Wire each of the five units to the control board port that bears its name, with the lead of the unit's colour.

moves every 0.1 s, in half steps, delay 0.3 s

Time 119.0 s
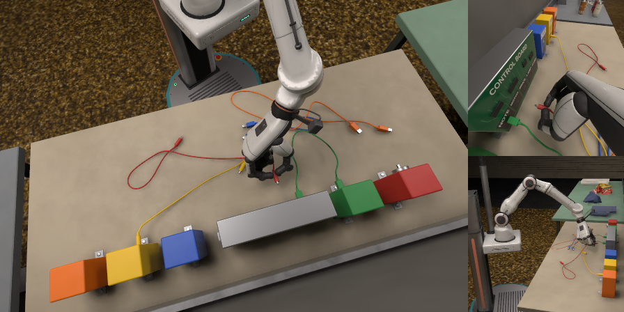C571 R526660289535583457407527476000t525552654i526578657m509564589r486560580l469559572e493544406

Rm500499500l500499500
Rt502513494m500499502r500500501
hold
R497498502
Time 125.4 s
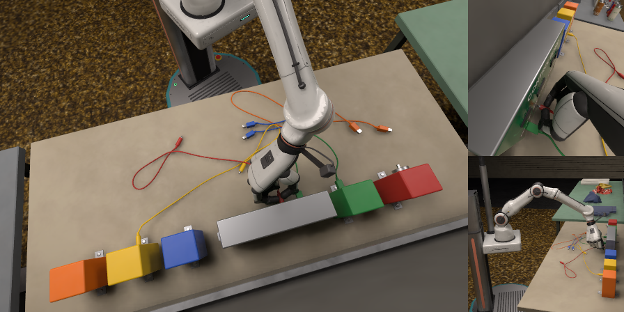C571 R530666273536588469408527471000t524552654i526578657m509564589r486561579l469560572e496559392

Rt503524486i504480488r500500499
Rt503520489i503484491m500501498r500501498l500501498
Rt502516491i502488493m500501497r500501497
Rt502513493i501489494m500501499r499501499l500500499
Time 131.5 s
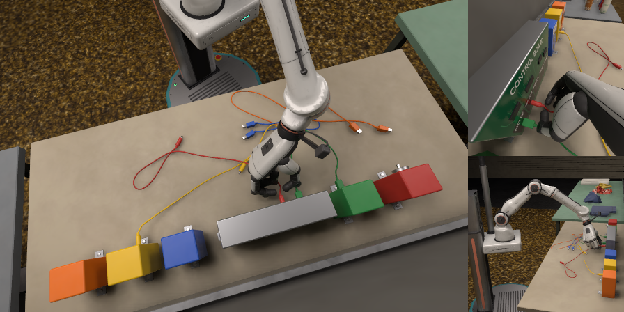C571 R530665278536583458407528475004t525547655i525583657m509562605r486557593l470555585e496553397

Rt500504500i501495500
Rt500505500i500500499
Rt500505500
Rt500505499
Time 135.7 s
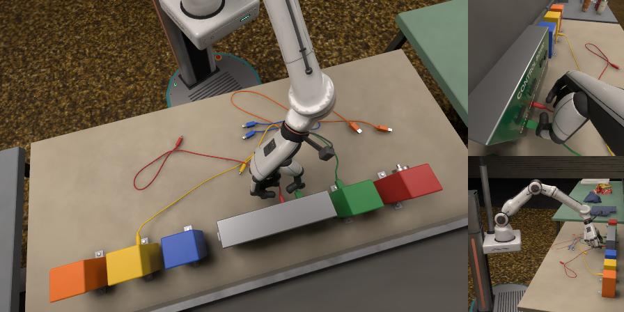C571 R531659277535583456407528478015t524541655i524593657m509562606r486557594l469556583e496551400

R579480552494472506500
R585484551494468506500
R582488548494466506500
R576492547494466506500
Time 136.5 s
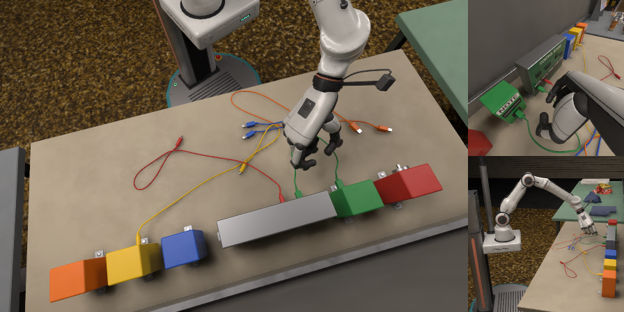C571 R560647299543584466422516440015t524541655i524592657m509562606r486557594l470556584e500540416

R570512548494466506500
R572516552493466504500
R574522555493466504500
R575522557494468506500
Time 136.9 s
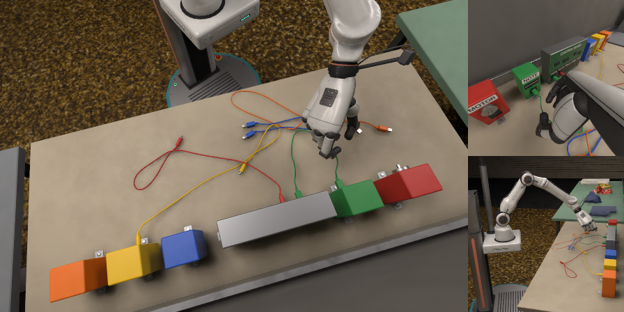C571 R577649310546585474439509421015t524541655i524592657m509562606r486557594l470556584e503540419

R570522553496472505500
R561520545497478502500
R548516536498486501500
R536508527498490501500
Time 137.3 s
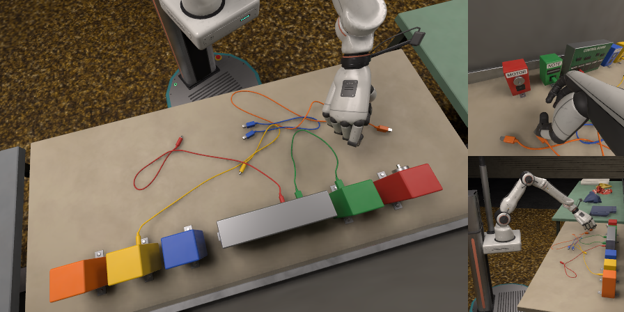C571 R593654323547586481460502408015t524541655i524592657m509562606r486557594l470556584e508542422

R520504518
hold
hold
hold
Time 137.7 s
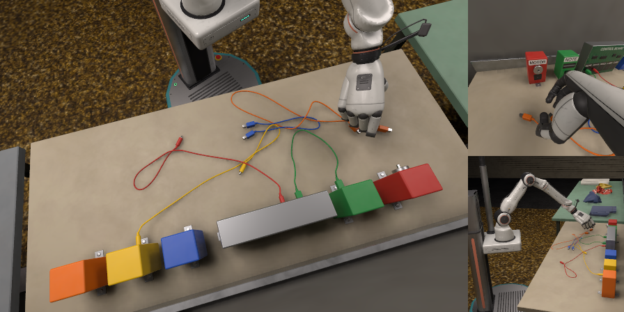C571 R604658330547587485470499405015t524541655i524592657m509562606r486557594l470556584e512544423

hold
hold
hold
R497498499
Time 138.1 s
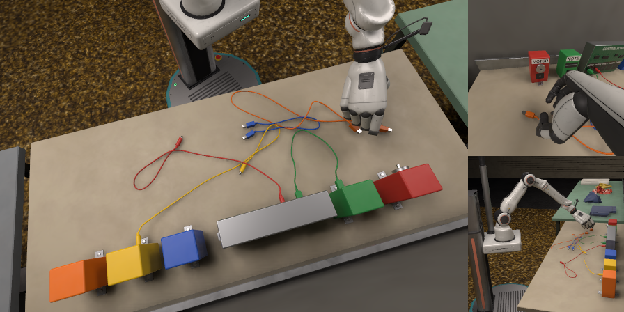C571 R604658331547587485470500405015t524541655i524592657m509562606r486557594l470556584e512544423

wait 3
Rt509512505i504492502
Rt508517505i503497504
Rt508521500i503503504
Rt506525496i502508505
Rt505525494i502507504
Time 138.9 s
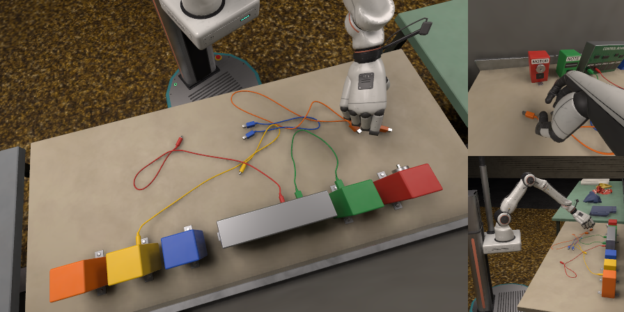C571 R604658331547587485470500405003t531550659i527588659m509562606r486557594l470556584e512544423

Rt503520496i501505504
Rt501511499i500504503
Rt500504502i500504503
Rt500501503i500503503
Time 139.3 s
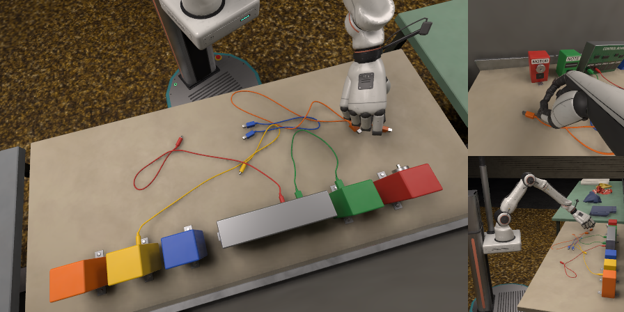C571 R604658331547587485470500405000t537579654i530597665m509562606r486557594l470556584e512544423

Rt500500503i500504503
Rt500499503i500504503
Rt500498503i500504503
R498498501t500498503i500504503
R505502511494498501500t500498503i500505503
R513506520486498504500t500498503i500505503
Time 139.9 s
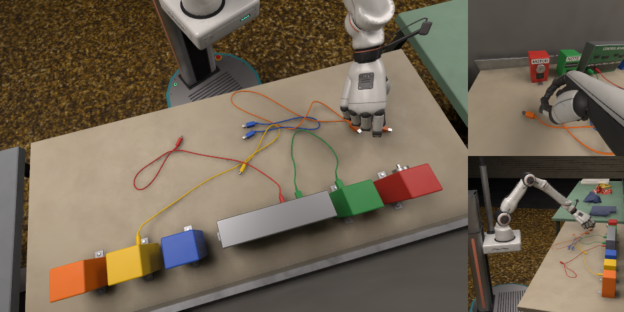C571 R604658331547587485470500405000t537582659i529605671m509562606r486557594l470556584e512544423

R519512526476500508500i500505502
R521514530472500508500t500499502i500506502
R523520530469498507500t500499502i500506502
R523522526469498507500t500499502i500505502
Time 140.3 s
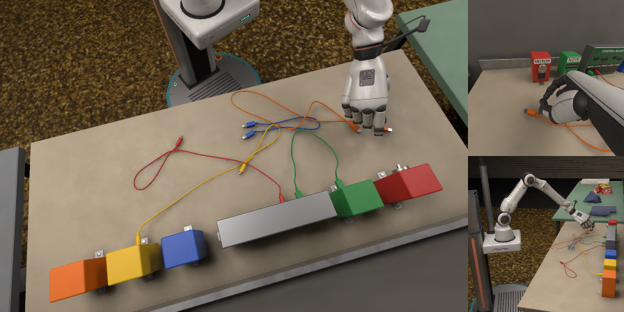C571 R607660334544587477471489405000t537579663i529611675m509562606r486557594l470556584e516545425

R522530517477500505500t500498502i501505501
R520536506485500502500t499496504i500505501
R512536500t499495504i500505501
R504526500
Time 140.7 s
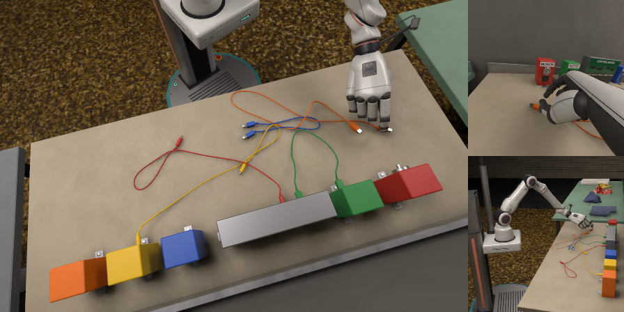C571 R612665338540582460473469409000t537578666i530619677m509562606r486557594l470556584e525552427

R498514501
R498508501
R497504499
Rt500497502
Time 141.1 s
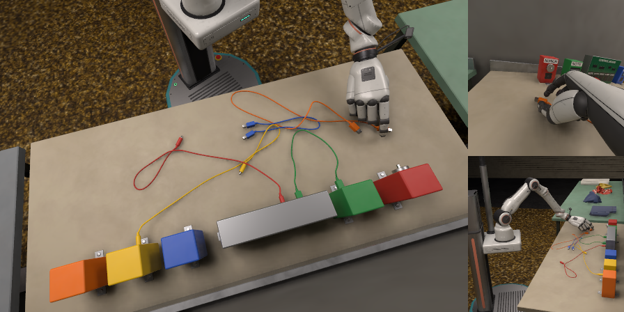C571 R614671338540581457473466410000t536574669i530624678m509562606r486557594l470556584e529557426

Rt499495502
Rt499494503
Rt502498501i500489500
Rt507500500i501487501
Rt508504498i504492503
Rt503507496i503492502
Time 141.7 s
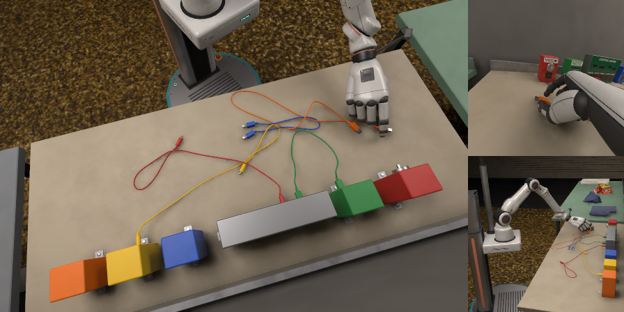C571 R614671338540581457473466410000t537574669i530621678m509562606r486557594l470556584e529557426

Rt496505497i501492502
Rt494501499i500492501
Rt492498501i499492501
Rt491498501i499492501
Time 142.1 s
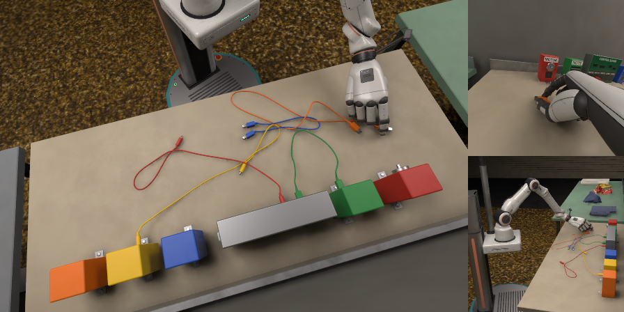C571 R614672338540581457473466410000t543579666i533610680m509562606r486557594l470556584e529558426

Rt494498501i499492501
Rt499500500i499490500
Rt500502500i499488499
Rt500505499
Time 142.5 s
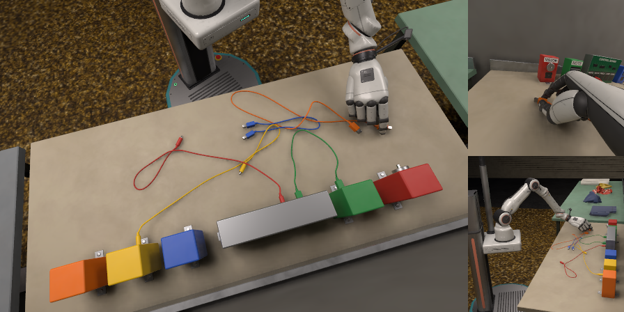C571 R614671338540581457473466410000t534576667i532605683m509562606r486557594l470556584e529557426

hold
R498500501t503504498
R498478501t505505496
R498450501503502501500t503507495
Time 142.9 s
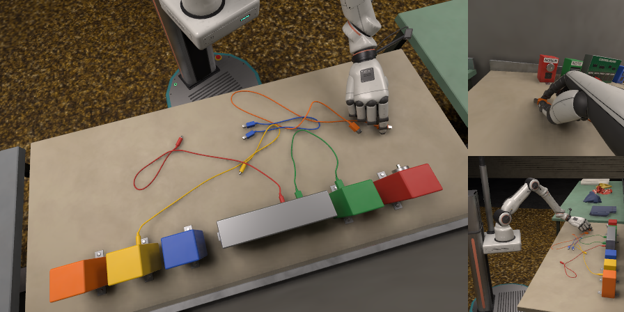C571 R614671338540581457473466410000t534576668i532604683m509562606r486557594l470556584e529557426

R494420499510506496500t500509494
R488402496517512494500t500511495
R469406484524518492500t500511495
R450424472527520490500
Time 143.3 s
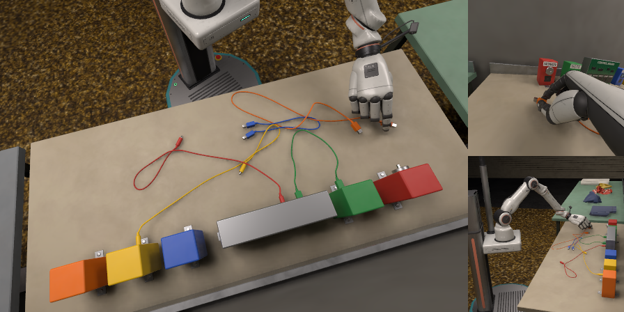C571 R613662338540582459471469410000t538576668i532603683m509562606r486557594l470556584e525552428

R437450466529518489500
R431464465528520488500
R431478465527520486500
R433484464527520486500
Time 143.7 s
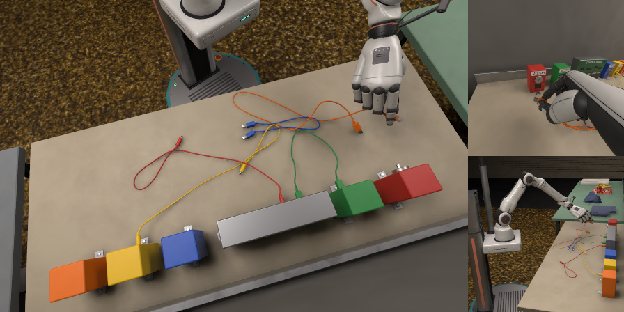C571 R604646333541586469456489411000t538577668i532604683m509562606r486557594l470556584e513541429

R437490466526520484500
R438490465524520483500
R438492468523520484500
R440492467523520484500
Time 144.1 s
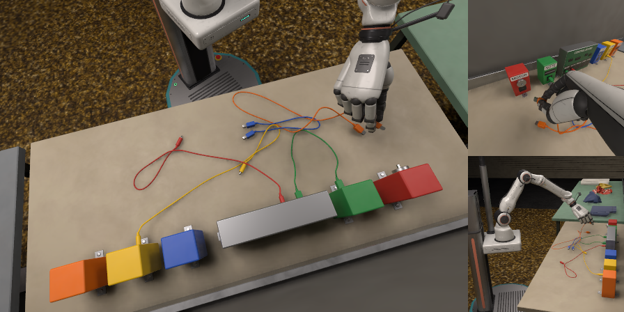C571 R590642326548586480443512419000t538577668i532604683m509562606r486557594l470556584e504537426

R438494468523520481500
R439496470522520479500
R440498471521520480500
R439502470520520478500
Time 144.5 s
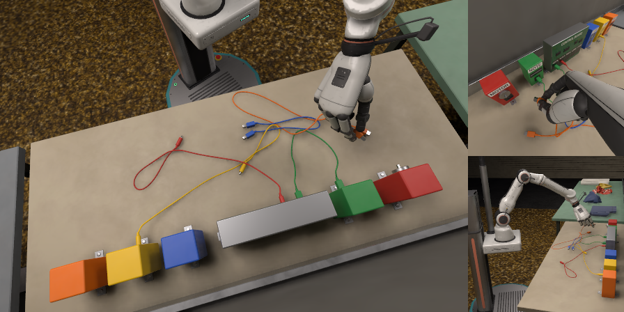C571 R579641319556582486436531430000t538577668i532604683m509562606r486557594l470556584e499536424

R438508475519520477500
R433512483519520477500
R431512487517520478500
R431510487516518476500
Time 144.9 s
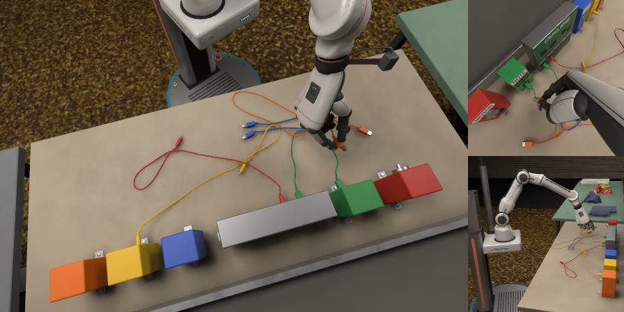C571 R567641312567574488433552447000t538577668i532604683m509562606r486557594l470556584e492535420

R427510484515520474500
R424510484515520474500
R420512484512520474500
R414516483512520474500
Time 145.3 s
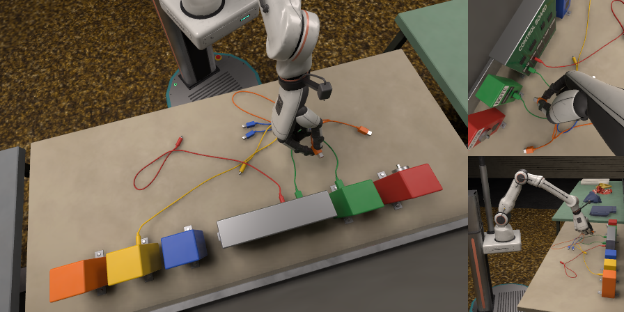C571 R552643308578561486438570465000t538577668i532604683m509562606r486557594l470556584e485534417

R409518479511518472500
R410518476509518476500
R416520474506516480500
R432518474503510486500
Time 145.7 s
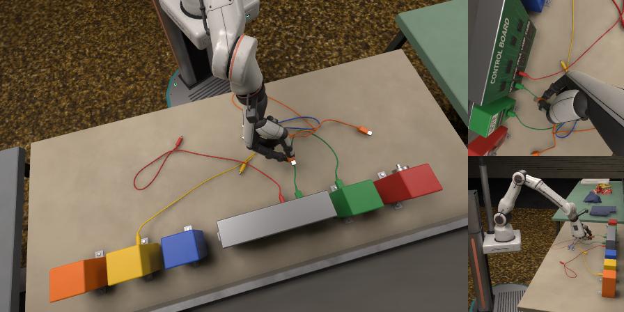C571 R532646303587544478452586483000t538577668i532604683m509562606r486557594l470556584e475535413

R452516476501506494500
R467512481
R485504491500500500500
hold
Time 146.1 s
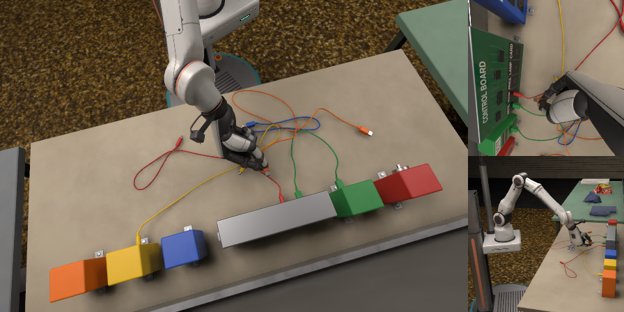C571 R518650297589535472460591489000t538577668i532604683m509562606r486557594l470556584e470537408

R499498503
hold
R500498500
R502504487498500504500
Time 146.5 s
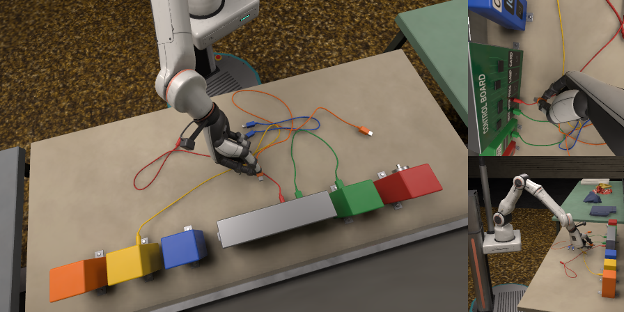C571 R514651295589535472461591489000t538577668i532604683m509562606r486557594l470556584e468539406

R503514475494500506500
R505522459492498510500
R508522448488498515500
R511514449490500514500
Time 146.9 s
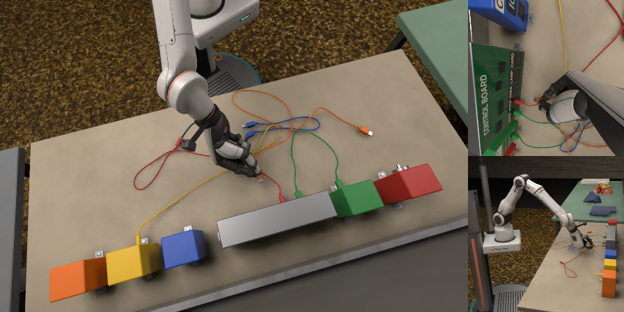C571 R515652293589536472459590488000t538577668i532604683m509562606r486557594l470556584e468540405

R511506458494500509500
R508500467
R505498478498502501500
R503498489
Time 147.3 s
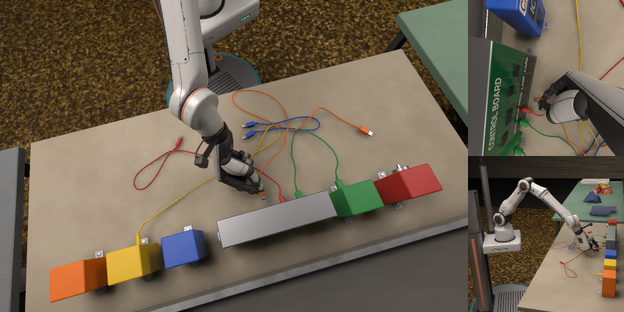C571 R517657282586542471452586481000t538577668i532604683m509562606r486557594l470556584e471545398

hold
hold
hold
hold
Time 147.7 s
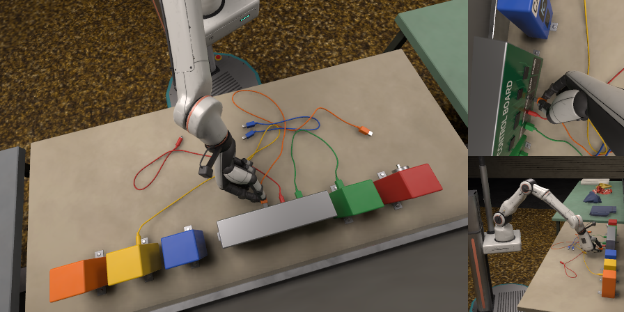C571 R518657277585543470451585481000t538577668i532604683m509562606r486557594l470556584e472548395

hold
R502496503
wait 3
R501498497
R499498491499498498500
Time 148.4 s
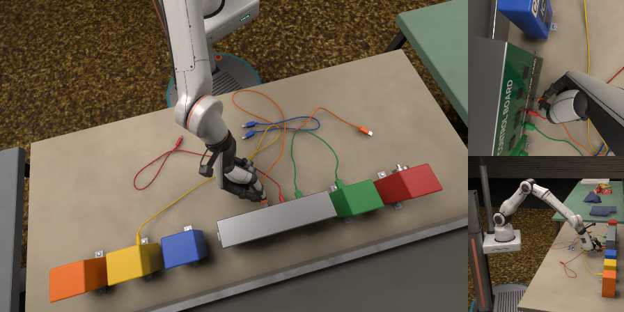C571 R518657278585543470451585481000t538577668i532604683m509562606r486557594l470556584e472548395

R501498490
R500498493
R500498496502500492500
R496498498503500486500
R497498499501500497500
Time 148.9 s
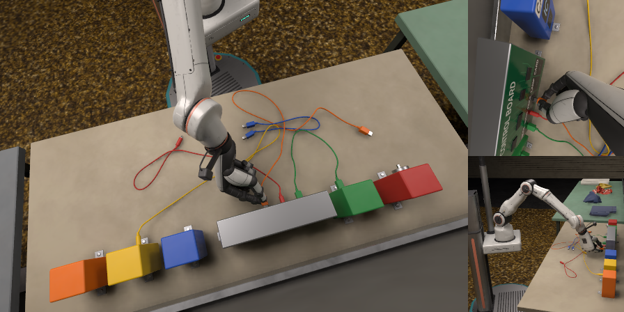C571 R518657276586542470452585480000t538577668i532604683m509562606r486557594l470556584e472549394

R503496501496500512500
R507496503494500518500
R506496501494500518500
R502496499498500504500
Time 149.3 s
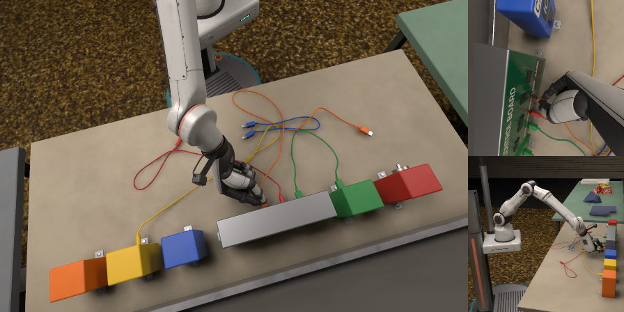C571 R518657275587540471454587481000t538577668i532604683m509562606r486557594l470556584e471550393

R499498498503500489500
R498498497
hold
hold
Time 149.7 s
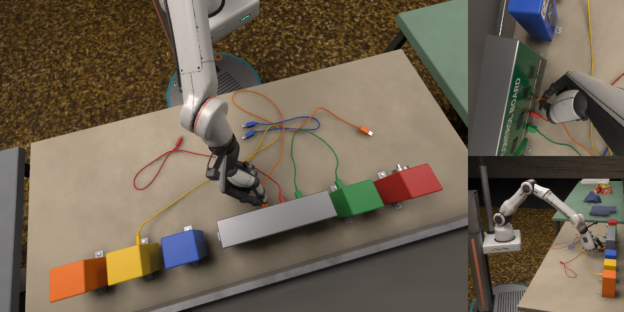C571 R518657275584545470449583480000t537577667i531604683m509562606r486557594l470556584e472550394

hold
R503496501501502502500
R504496500504504502500
R501498497504500495500
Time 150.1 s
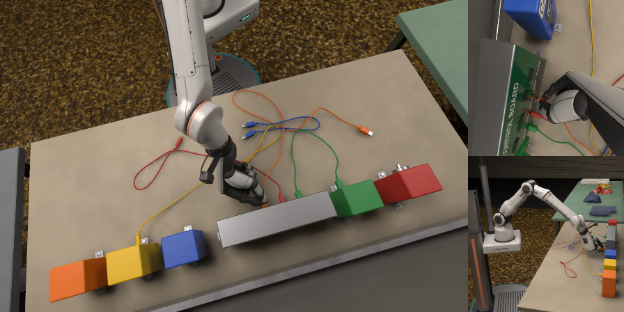C571 R518657275586543471451585480000t537578667i531605683m509562606r486557594l470556584e472550393

R499498494504496488500
R500500496499498494500
R503500498491502505500
R510496501492506514500
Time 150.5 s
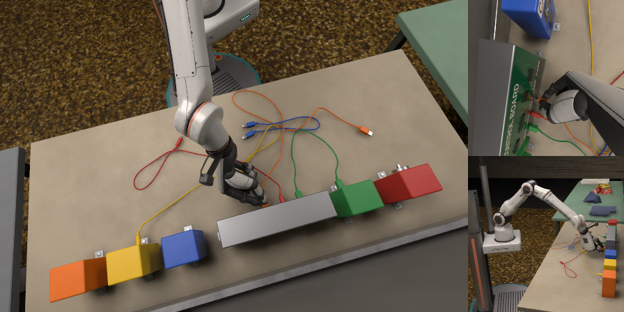C571 R518657274586542471452586483000t537578667i531605683m509562606r486557594l470556584e472550393

R512494497495506519500t501501499
R509494495502504511500
R504494491506500499500t500499501
R501496490502496492500t500499501
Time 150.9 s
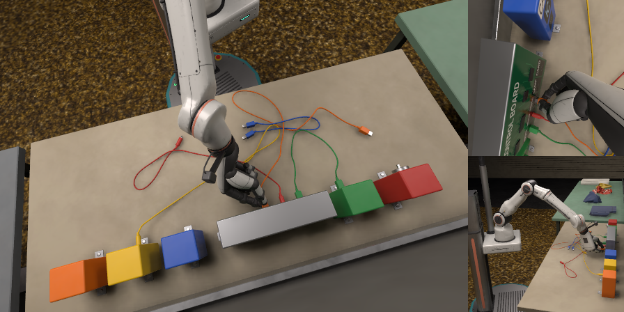C571 R519657274582547467446582482000t537578667i531605683m509562606r486557594l470556584e474549394

R502498492497496492500
Rt499502501
R502496496496498498500
hold
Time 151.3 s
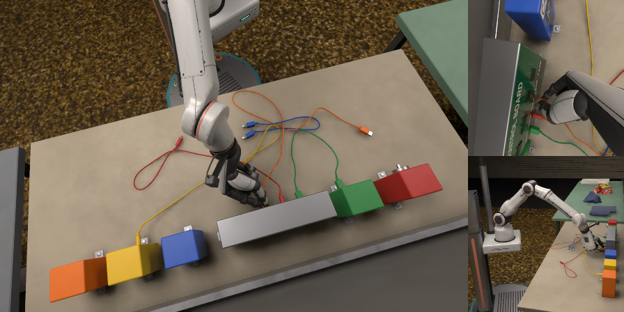C571 R519657273583546469448584485000t537575668i531603683m509562606r486557594l470556584e473551393

hold
R505496497498500508500
R506496499500502514500
R504500500497500507500t505502499
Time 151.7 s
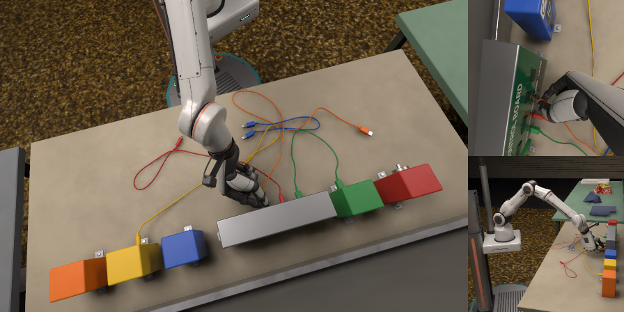C571 R519657273584545469449584484000t536575670i531603683m509562606r486557594l470556584e473551393

R501502497495494491500t509501499
R496502493498492482500t512501499
R492498491506490480500t509503498i500492499
R497492492508494490500t504505497
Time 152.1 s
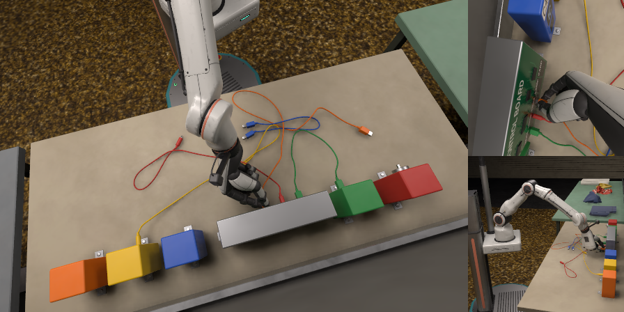C571 R519657273582548468445582483000t538575670i531603683m509562606r486557594l470556584e474550393

R503490493506500506500t502505496
R506492494499504510500t501506496i500494499
R504496495493504507500t500506497
R502496496t500506497
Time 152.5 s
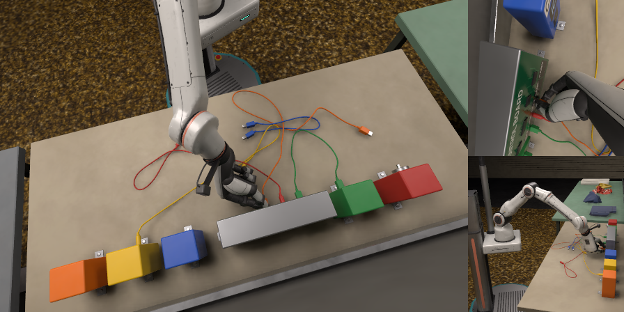C571 R518657272587542474453587485000t543573671i531600683m509562606r486557594l470556584e471554390

Ri501494500
Ri501495500
Rt500505497
Rt509481506i500507500
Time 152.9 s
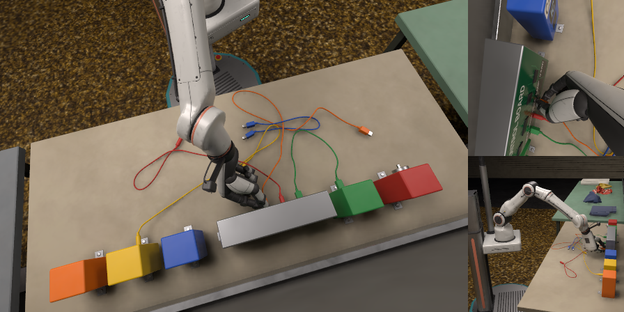C571 R519657272584545471449585484000t541574670i531601683m509562606r486557594l470556584e473552391

Rt506465510i499509499
Rt504455511i497509499
Rt502452508i499508499
Rt498453506i500501499
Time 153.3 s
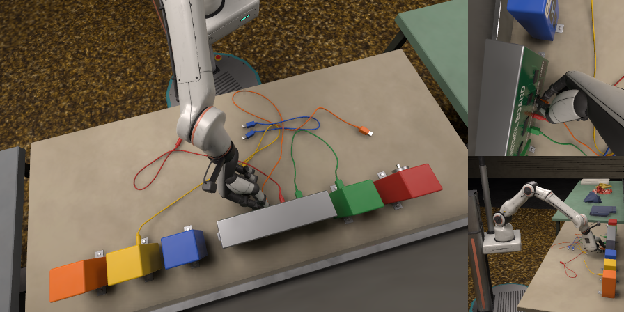C571 R518658272584546471449585484000t541567673i531607683m509562606r486557594l470556584e473552391

Rt500482501
Rt501521497i501497500
Rt502537495
Rt502537495
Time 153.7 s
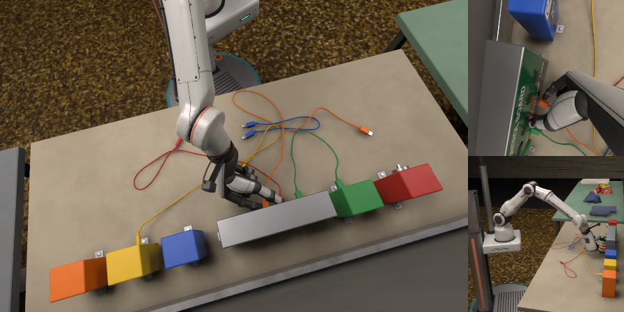C571 R519657272584545471449584483043t536522681i530611681m509562606r486557594l470556584e473552391

Rt505535490
Rt507533488
Rt508522490
Rt507506495
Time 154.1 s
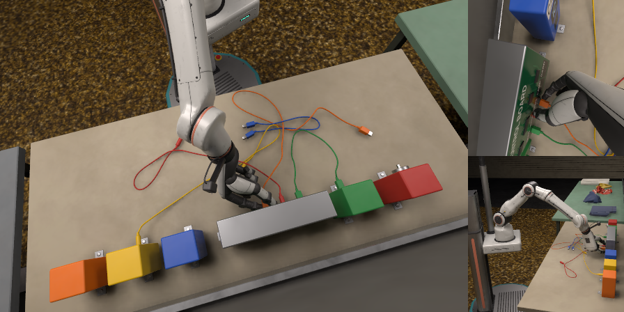C571 R519657271585545471449584483003t536561676i531610682m509562606r486557594l470556584e473552391

Rt507486501
Rt506481503
Rt505473507
R498494497t503463509
